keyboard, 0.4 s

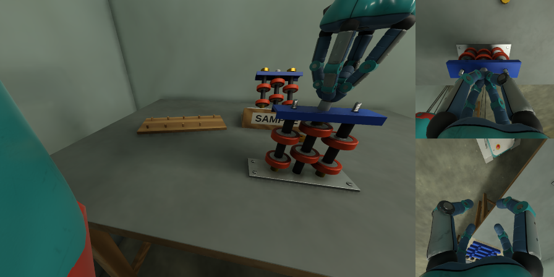R 399 -3 -87, 0 100 0, 42 0 91, 57, tips 0 -35 123, 35 0 123, 0 35 123, -35 0 123. L 192 42 221, 1 100 1, 83 -1 56, 1, tips 0 7 124, 7 0 125, 0 -8 124, -5 0 127. Base. Head 44 30. Camera 215, 0 50 87, 100 0 0

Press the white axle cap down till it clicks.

L> d2 r24 w3 e1 x1 thumb 0 2 -1 ring -1 0 -1
